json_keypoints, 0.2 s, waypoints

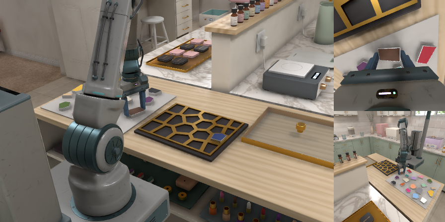R 445 213 26, 0 0 -100, -96 28 0, 61. Camera -381 -544 609, 71 53 -47, 57 -82 -5
{"arm": {"points": [445.0, 212.9, 145.8, 483.6, 201.7, 25.6, 405.4, 224.4, 25.9]}}

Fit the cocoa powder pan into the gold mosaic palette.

{"arm": {"points": [445.0, 212.9, 145.9, 479.0, 203.3, 25.8, 410.2, 222.9, 26.0]}}
